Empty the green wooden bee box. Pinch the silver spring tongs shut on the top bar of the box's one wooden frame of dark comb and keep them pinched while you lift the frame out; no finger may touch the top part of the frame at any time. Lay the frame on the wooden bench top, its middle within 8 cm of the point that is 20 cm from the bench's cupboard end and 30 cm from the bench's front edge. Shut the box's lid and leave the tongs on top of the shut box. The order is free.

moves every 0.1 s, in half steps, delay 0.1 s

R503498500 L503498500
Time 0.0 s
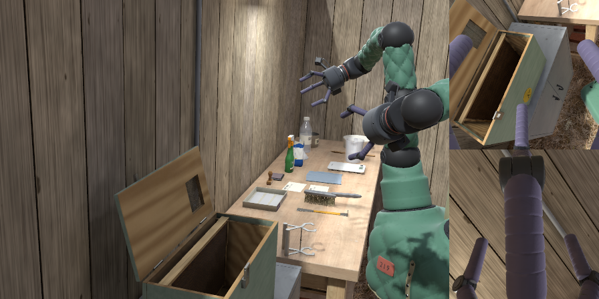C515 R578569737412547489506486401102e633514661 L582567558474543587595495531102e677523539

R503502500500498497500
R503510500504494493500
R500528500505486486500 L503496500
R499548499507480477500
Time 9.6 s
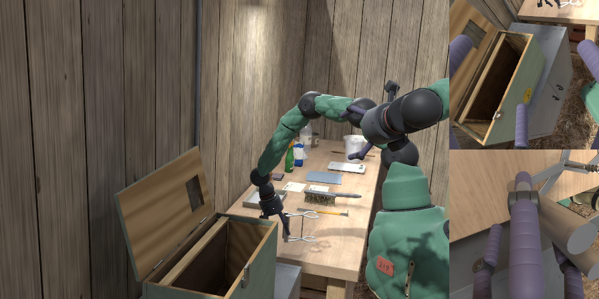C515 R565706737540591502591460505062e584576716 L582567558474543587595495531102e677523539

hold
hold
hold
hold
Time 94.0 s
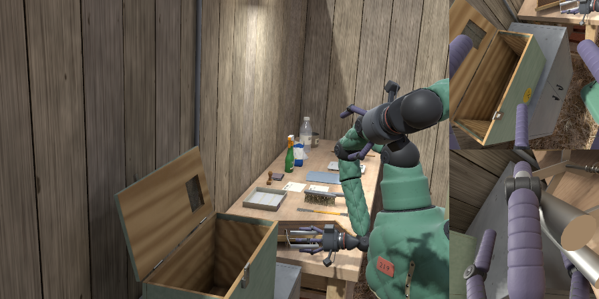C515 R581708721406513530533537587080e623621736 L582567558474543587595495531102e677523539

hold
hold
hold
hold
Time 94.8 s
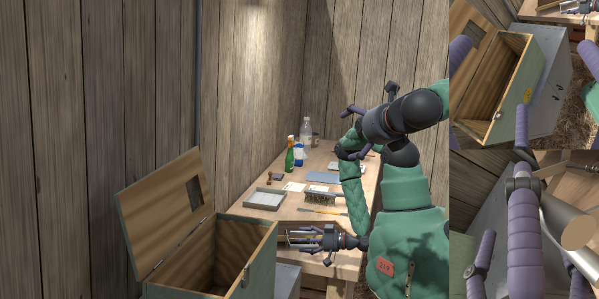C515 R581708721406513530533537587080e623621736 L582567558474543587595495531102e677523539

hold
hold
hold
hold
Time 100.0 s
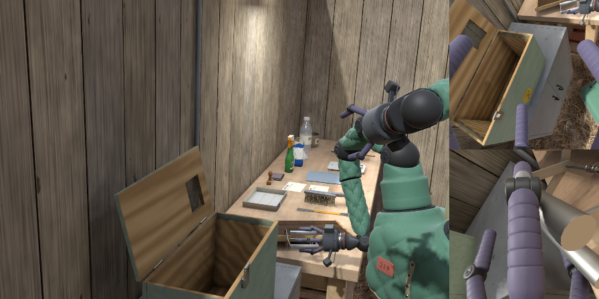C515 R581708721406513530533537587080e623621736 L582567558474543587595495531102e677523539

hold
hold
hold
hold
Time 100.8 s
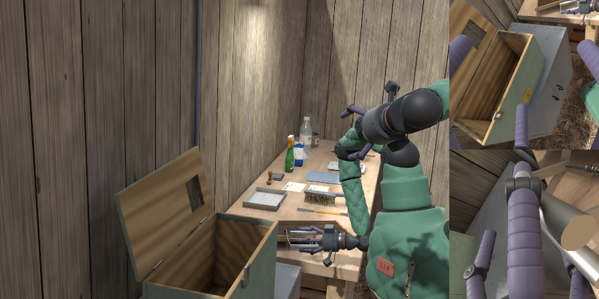C515 R581708721406513530533537587080e623621736 L582567558474543587595495531102e677523539

hold
hold
hold
hold
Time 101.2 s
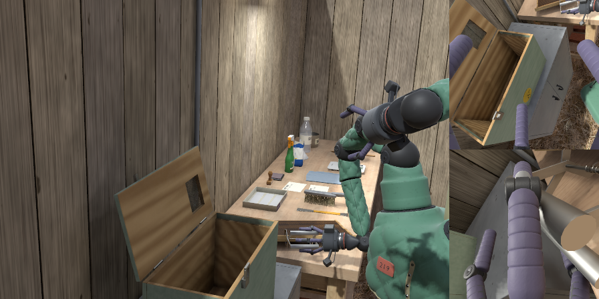C515 R581708721406513530533537587080e623621736 L582567558474543587595495531102e677523539

hold
hold
hold
hold
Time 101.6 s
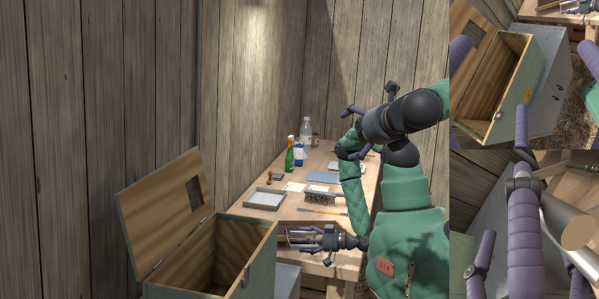C515 R581708721406513530533537587080e623621736 L582567558474543587595495531102e677523539

hold
hold
hold
hold
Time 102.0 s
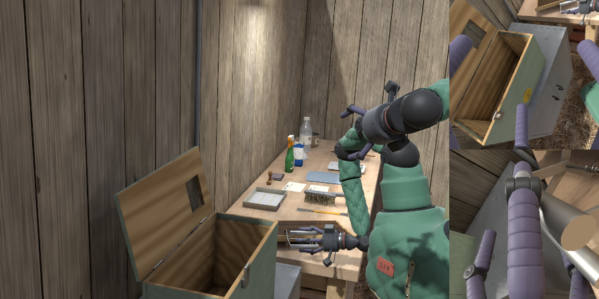C515 R581708721406513530533537587080e623621736 L582567558474543587595495531102e677523539

hold
hold
hold
hold
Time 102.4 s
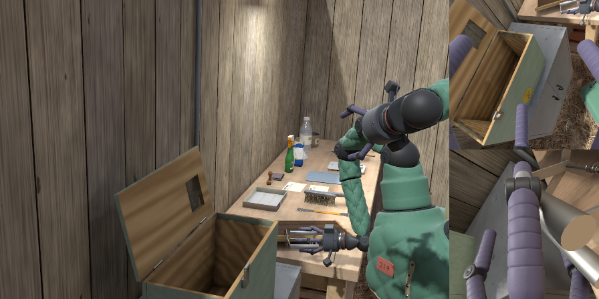C515 R581708721406513530533537587080e623621736 L582567558474543587595495531102e677523539

hold
hold
hold
hold
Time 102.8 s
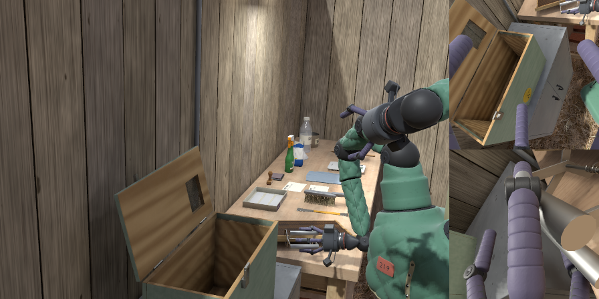C515 R581708721406513530533537587080e623621736 L582567558474543587595495531102e677523539

hold
hold
hold
hold
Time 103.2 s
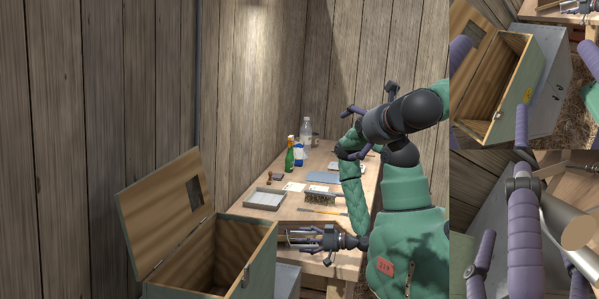C515 R581708721406513530533537587080e623621736 L582567558474543587595495531102e677523539

hold
hold
hold
hold
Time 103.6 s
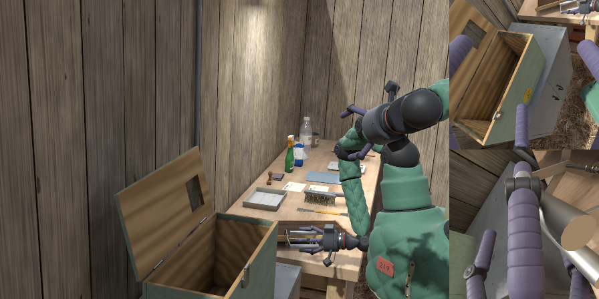C515 R581708721406513530533537587080e623621736 L582567558474543587595495531102e677523539

hold
hold
hold
hold
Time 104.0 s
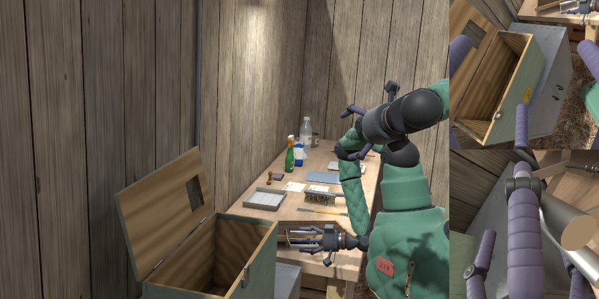C515 R581708721406513530533537587080e623621736 L582567558474543587595495531102e677523539

hold
hold
hold
hold
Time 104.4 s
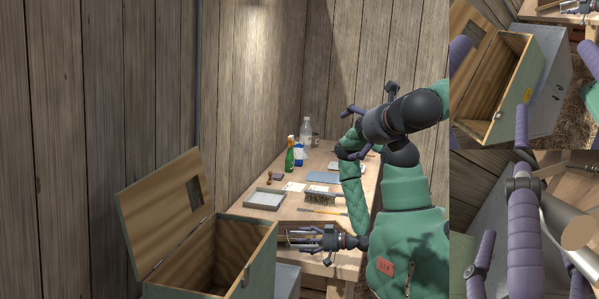C515 R581708721406513530533537587080e623621736 L582567558474543587595495531102e677523539

hold
hold
hold
hold
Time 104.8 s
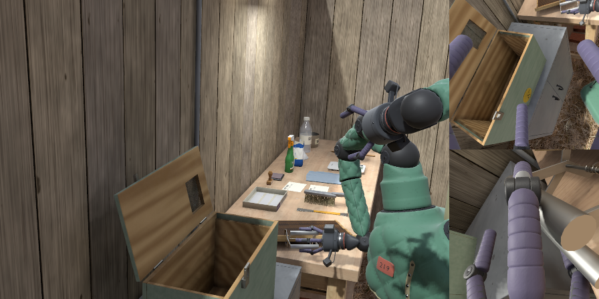C515 R581708721406513530533537587080e623621736 L582567558474543587595495531102e677523539

hold
hold
hold
hold
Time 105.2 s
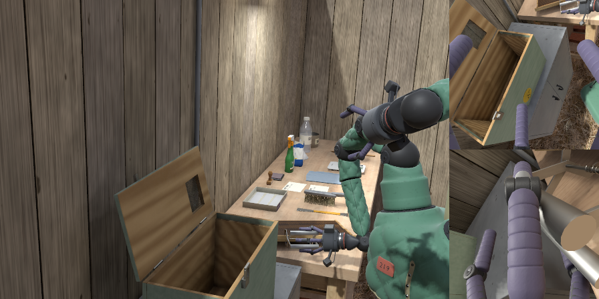C515 R581708721406513530533537587080e623621736 L582567558474543587595495531102e677523539

hold
hold
hold
hold
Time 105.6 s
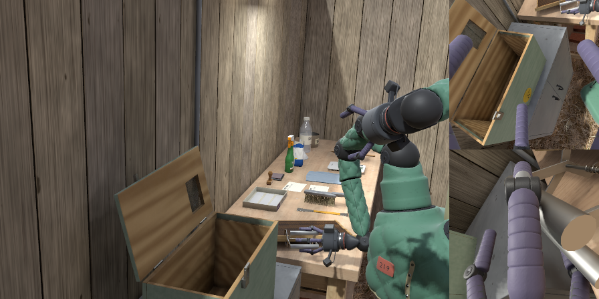C515 R581708721406513530533537587080e623621736 L582567558474543587595495531102e677523539

hold
hold
hold
hold
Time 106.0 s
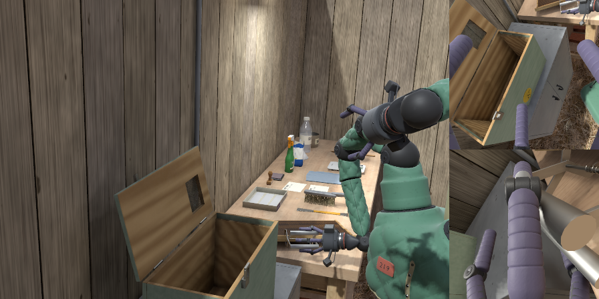C515 R581708721406513530533537587080e623621736 L582567558474543587595495531102e677523539

hold
hold
hold
hold
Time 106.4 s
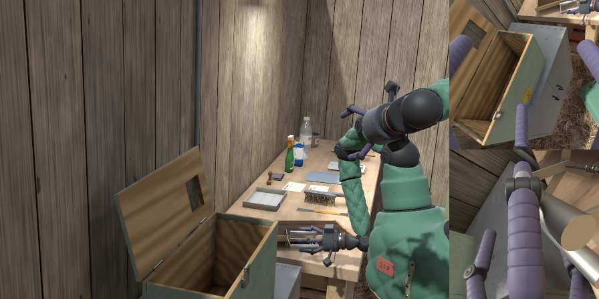C515 R581708721406513530533537587080e623621736 L582567558474543587595495531102e677523539

hold
hold
hold
hold
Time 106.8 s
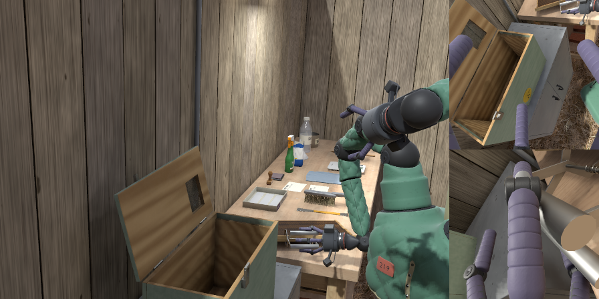C515 R581708721406513530533537587080e623621736 L582567558474543587595495531102e677523539

hold
hold
hold
hold
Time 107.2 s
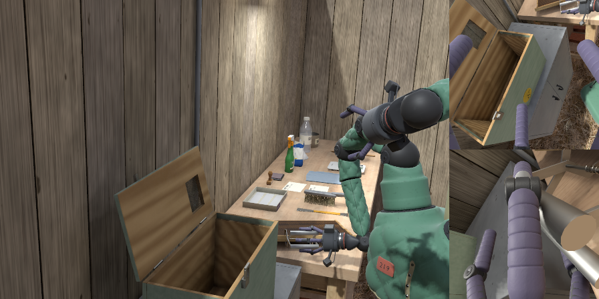C515 R581708721406513530533537587080e623621736 L582567558474543587595495531102e677523539

hold
hold
hold
hold
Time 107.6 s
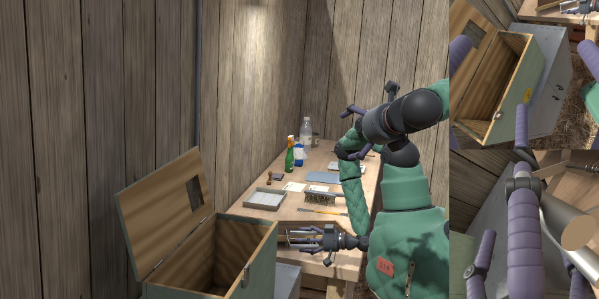C515 R581708721406513530533537587080e623621736 L582567558474543587595495531102e677523539

hold
hold
hold
hold
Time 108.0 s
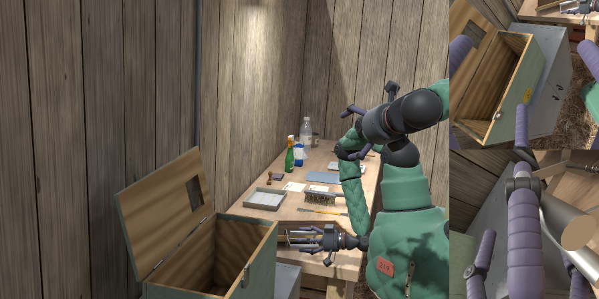C515 R581708721406513530533537587080e623621736 L582567558474543587595495531102e677523539

hold
hold
hold
hold
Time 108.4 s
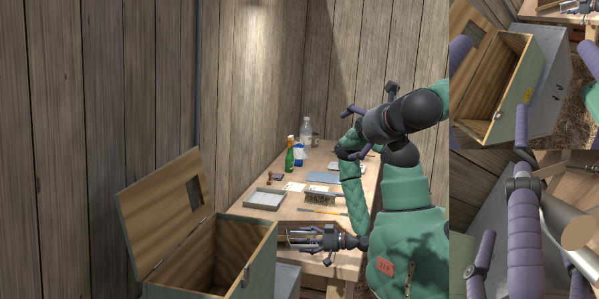C515 R581708721406513530533537587080e623621736 L582567558474543587595495531102e677523539

hold
hold
hold
hold
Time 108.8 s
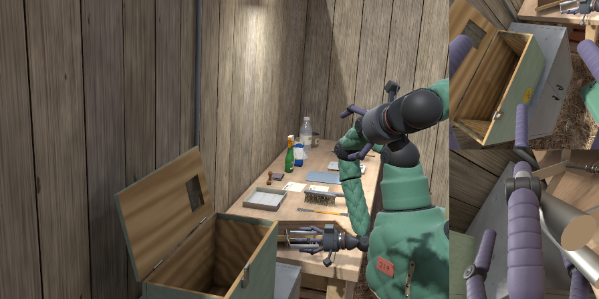C515 R581708721406513530533537587080e623621736 L582567558474543587595495531102e677523539

hold
hold
hold
hold
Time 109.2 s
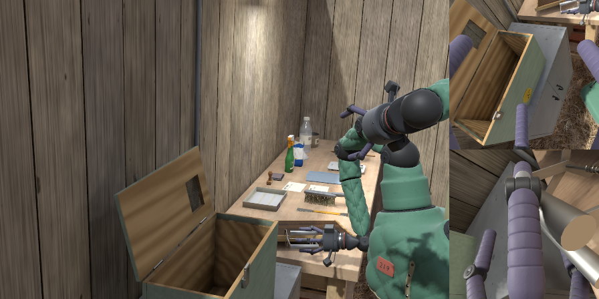C515 R581708721406514530533537587080e623621736 L582567558474543587595495531102e677523539

hold
hold
hold
hold
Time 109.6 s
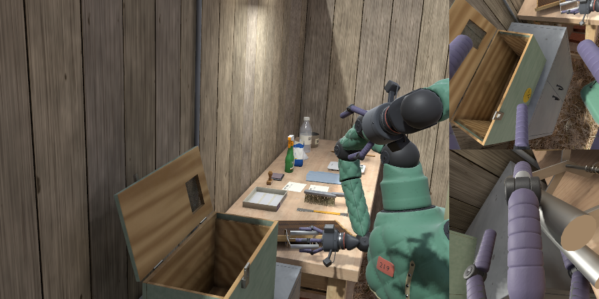C515 R581708721406514530533537587080e623621736 L582567558474543587595495531102e677523539

hold
hold
hold
hold
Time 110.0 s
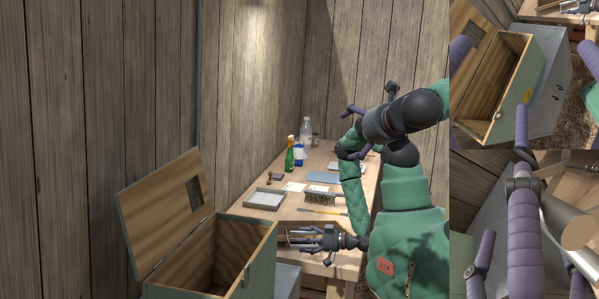C515 R581708721406514530533537587080e623621736 L582567558474543587595495531102e677523539

hold
hold
hold
hold
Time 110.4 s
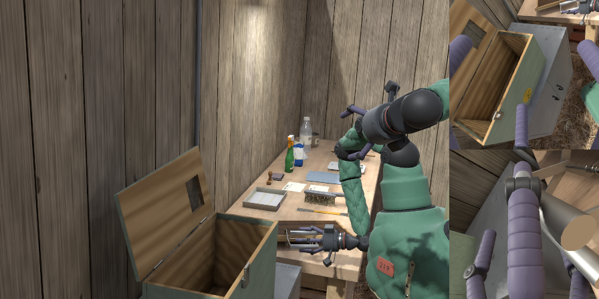C515 R581708721406514530533537587080e623621736 L582567558474543587595495531102e677523539

hold
hold
hold
hold
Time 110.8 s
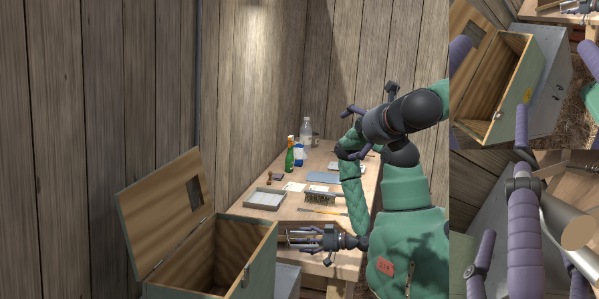C515 R581708721406514530533537587080e623621736 L582567558474543587595495531102e677523539

hold
hold
hold
hold
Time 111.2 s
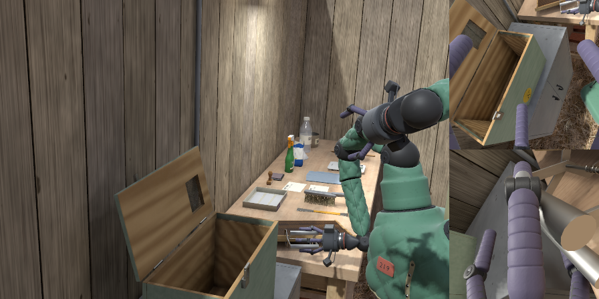C515 R581708721406514530533537587080e623621736 L582567558474543587595495531102e677523539

hold
hold
hold
hold
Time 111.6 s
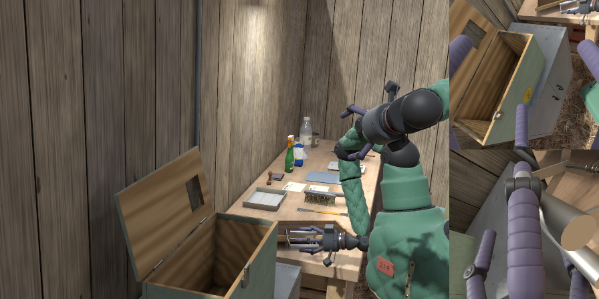C515 R581708721406514530533537587080e623621736 L582567558474543587595495531102e677523539

hold
hold
hold
hold
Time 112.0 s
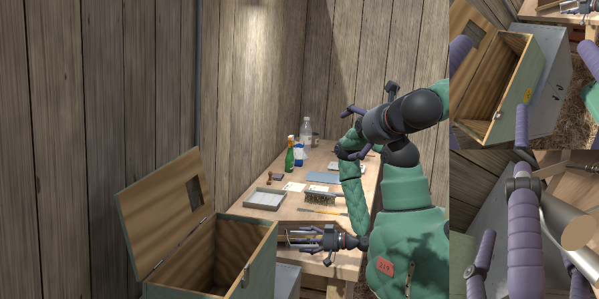C515 R581708721406514530533537587080e623621736 L582567558474543587595495531102e677523539

hold
hold
hold
hold
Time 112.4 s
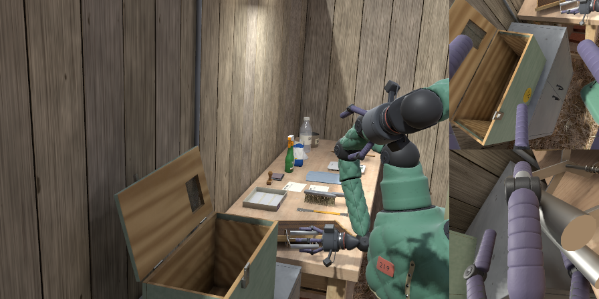C515 R581708721406514530533537587080e623621736 L582567558474543587595495531102e677523539

hold
hold
hold
hold
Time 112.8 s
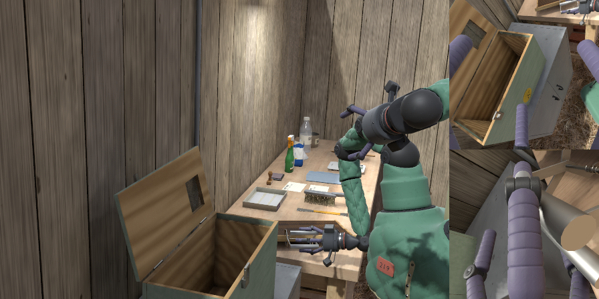C515 R581708721406514530533537587080e623621736 L582567558474543587595495531102e677523539

hold
hold
hold
hold
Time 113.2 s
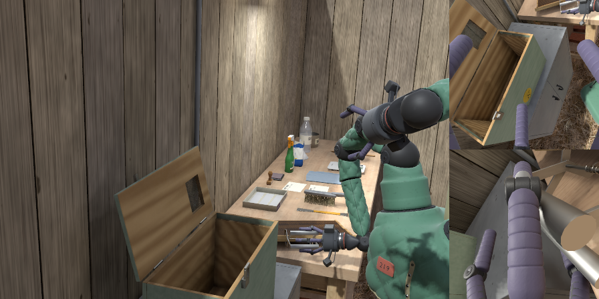C515 R581708721406514530533537587080e623621736 L582567558474543587595495531102e677523539

R503498500499500501507
R503500500
R503502500499500501510
R503500500499500501504
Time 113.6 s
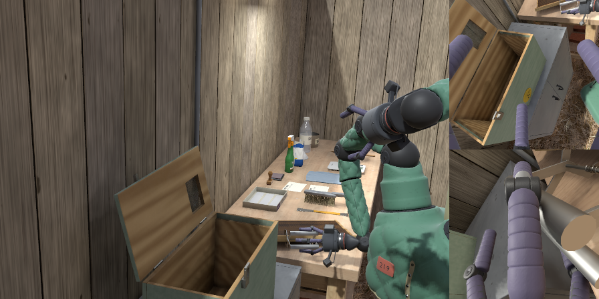C515 R581708721406513530533537587083e623621736 L582567558474543587595495531102e677523539

R503498497
R502496491
R502496489
R503496481
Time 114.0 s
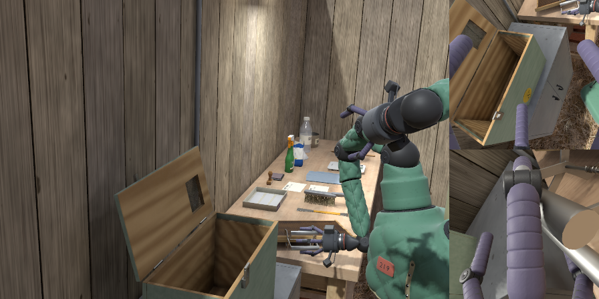C515 R581709721406513530533537587085e624621736 L582567558474543587595495531102e677523539

R504496477
R504496477
R503496479
R505494480
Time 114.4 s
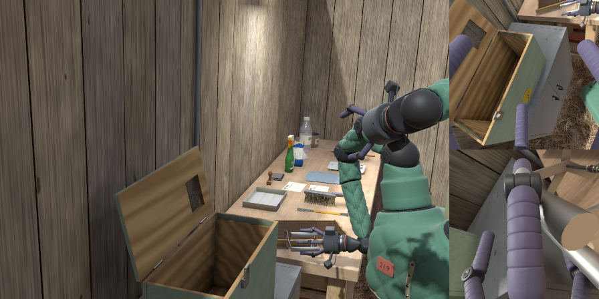C515 R581709718406513530533537587085e623623735 L582567558474543587595495531102e677523539

R503492479500500500492
R504488474
R504482471500500500483
R505474470
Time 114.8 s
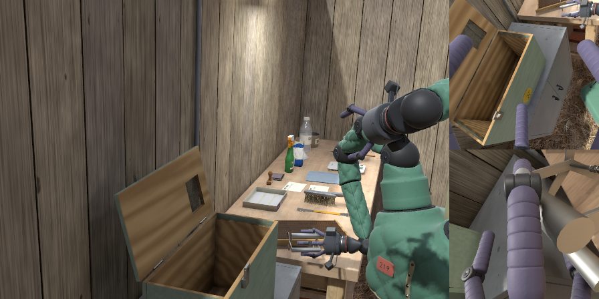C515 R581708714406513530533537587080e622623735 L582567558474543587595495531102e677523539

R505468470500500500488
R504460471 L503498500496502504500
R504454474500500500492 L500500500491502510497
R503448479 L496502502483504519500
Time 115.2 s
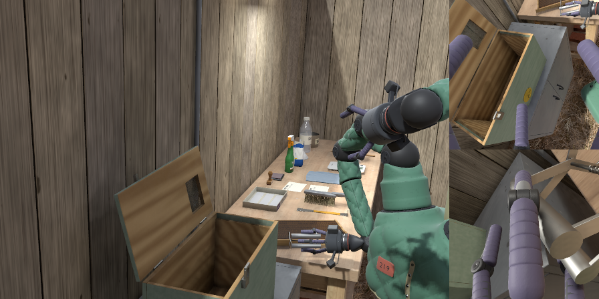C515 R582703710406514530533537587063e621621734 L582567558474543586595496531102e677523539

R503444481501500501478 L492506503475508528493
R504438487 L483510507467512537500
R502434491 L476512508460516545492
R501442493500498500500 L468516512453520552500
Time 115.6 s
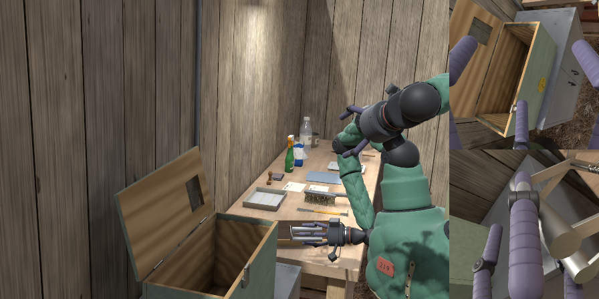C515 R582695707406514531533537587062e620615733 L580569559471551581596515525093e678522541

R501452493499496499500 L461520514449524557497
R495450490497492495500 L456524517447528557500
R491438486495488490500 L450526520445532555500
R482414481493482483500 L446526521445534555500
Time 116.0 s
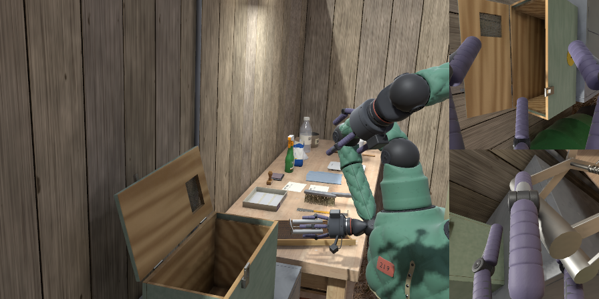C515 R581687706405516528532538587062e620607734 L573573561464562570588547504089e678522543

R472396475489478479500 L443526522444536554495
R460376467486472477500 L442528520445538553500
R450364460483470477500 L440528522443538551500
R441358455482472478500 L439528523445540550500
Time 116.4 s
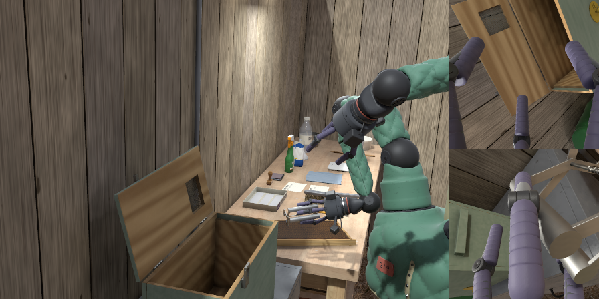C515 R576671702405528515526540588062e617582731 L564577565458570557568566470084e675522545

R435356453479474481500 L438528525445542550496
R432362453478480486500 L440528525447540544500
R434370454480486490500 L443524522450538541500
R431376454483490492500 L446524521451538540500
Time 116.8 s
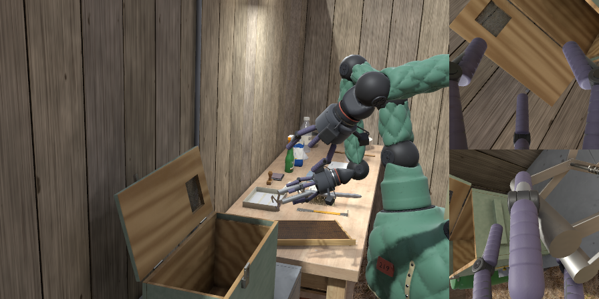C515 R565649695408539498519548586062e616543712 L553582568451574546540566437080e670522547

R427374453481494494500e612386348 L445526523450540541500
R421368451483496495500e633418364 L440526525447542541495
R416364449481498497500e648448388 L436528526444542541500
R411360450480500498500e639480426 L435528528443544543500
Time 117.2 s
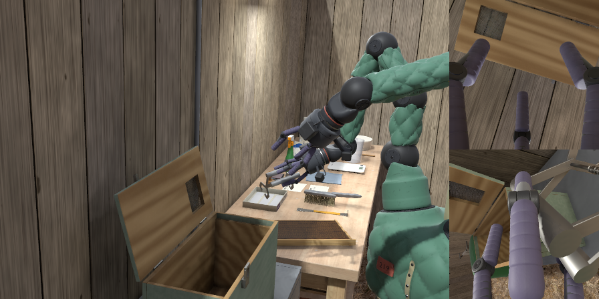C515 R553630687410543491518555581062e631522688 L543587572444574537510550414075e664523549

R408362447480502498500e620498465 L432528528443544543500
R405362447479502500500e584504500 L432530531441546542496
R402362445480502498500 L429528531441546542500
R401364443480502498500 L429530531440544543500
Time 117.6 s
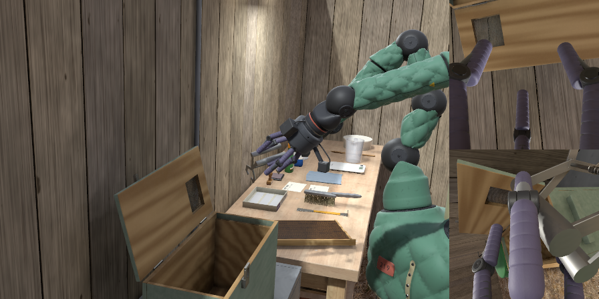C515 R538610679411543488520563575062e652520679 L532591577435571529479519404071e657525552

R398368441480504495500 L428528530440544543497
R403380443481504497500 L433524526443540540492
R419398449486504495500 L446522521452534532500
R435416455488502495500e478538507 L457516518462528528500
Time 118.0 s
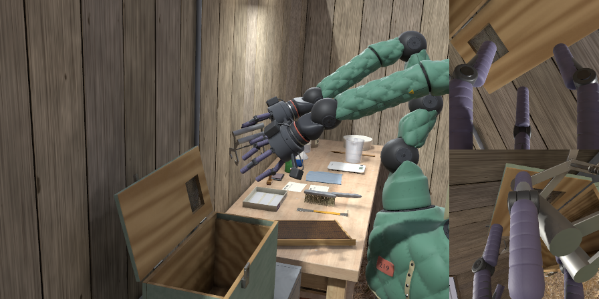C515 R522590670411544486524570567062e653521685 L520596581427564523456481412063e648529555

R447428460490502496500 L465514515467522524500
R442426459490502496500 L463514518465524525500
R425416452488504492500e435522501 L452518521455528529500
R405404444482504490500 L439520526445534537500
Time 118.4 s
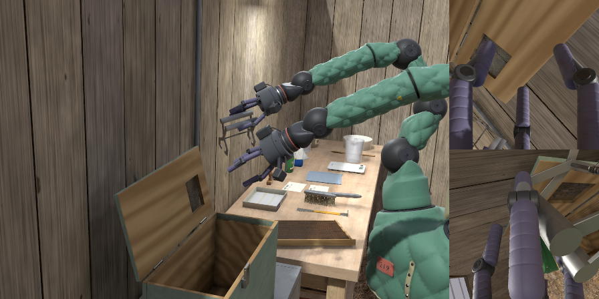C515 R512578664413546484527573562062e650527686 L513599584422558521449458425063e643532557

R389402438477504487500 L432524528440536540500e448554526
R387406434468502490500 L435522528439538542500e455562524
R391420432461500492500 L442518526437538543500e460564521
R400438435456500495500 L453514522439538542500e458554514
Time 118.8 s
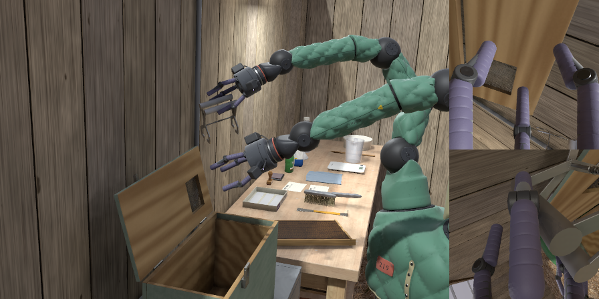C515 R494564654416550479534579551062e634527686 L502603589415548520448427455063e635539560

R412460440453498498500 L460510521443538540500e456544507
R422486449455498500500 L466508518448536537500e457532500
R438506461459498501500 L471506514455532532500
R456516474467498500500 L479502511465528527500
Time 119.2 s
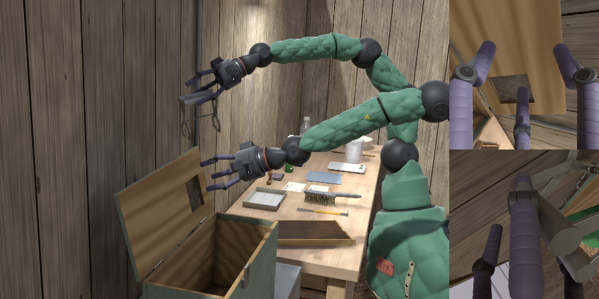C515 R480559644418546467536588531062e618527682 L495606592410537525460409491063e629546562

R474520484476500500500 L488500508474522520500
R488514492483500501500 L496496504484514512500
R498508496
hold
